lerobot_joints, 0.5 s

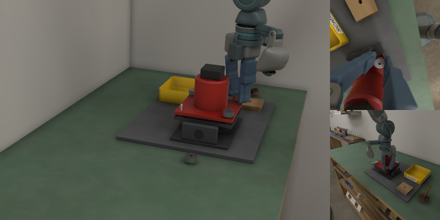R joints -4 35 112 0 33 -63, 532 35 89, 0 0 -100, -92 39 0, 24. Torso joints 256. Camera 40 1086 488, 53 -77 -36, -82 -58 4
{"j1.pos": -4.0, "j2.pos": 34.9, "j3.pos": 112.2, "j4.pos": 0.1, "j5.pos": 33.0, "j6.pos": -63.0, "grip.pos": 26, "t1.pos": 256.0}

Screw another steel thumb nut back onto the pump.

{"j1.pos": -5.4, "j2.pos": 35.2, "j3.pos": 111.7, "j4.pos": -0.1, "j5.pos": 33.2, "j6.pos": -18.4, "grip.pos": 38, "t1.pos": 256.0}
